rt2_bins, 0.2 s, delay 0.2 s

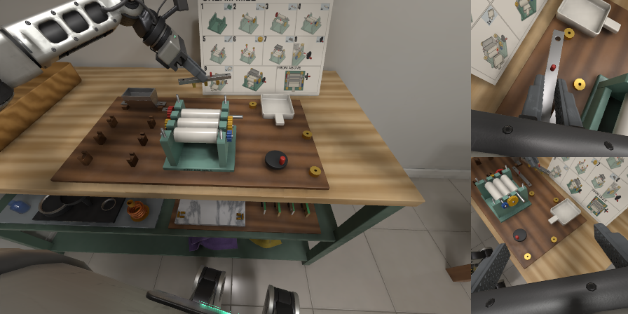R 420 -173 1146, 40 64 -66, 92 -31 26, 110. L 582 233 921, 31 -55 -77, -87 -49 0, 15. Base. Head 14 50. Camera 115 19 1166, 62 16 -77, 24 -97 0

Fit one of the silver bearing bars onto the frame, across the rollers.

0 128 128 128 128 128 128 0 105 112 142 129 129 175 255 128 128 128 128 128
